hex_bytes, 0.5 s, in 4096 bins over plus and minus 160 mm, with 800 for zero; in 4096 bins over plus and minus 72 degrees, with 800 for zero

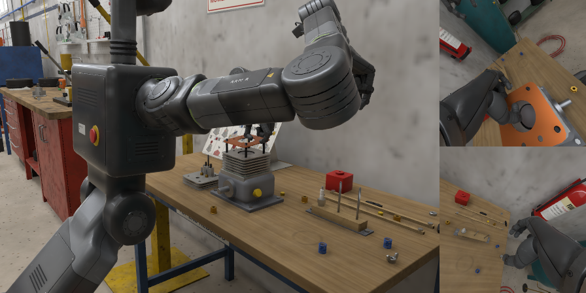R 299 118 870, -1 100 0, 93 1 37, 51, tips 15 14 124, 23 80 126, 6 79 125, -10 41 66, -21 39 60. L 114 276 1136, -5 100 -2, -59 -1 81, 21, tips 17 -22 107, 17 -72 108, 6 -43 74, -10 -41 65, -22 -39 59. Base. Camera 1233, 0 24 97, 100 1 0

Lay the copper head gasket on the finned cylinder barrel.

80080080080080080078C80080080080080080080080080080080080080080080081A84071F8008008008787E78C58D27E872E8CC800800800800800800800800800800800800
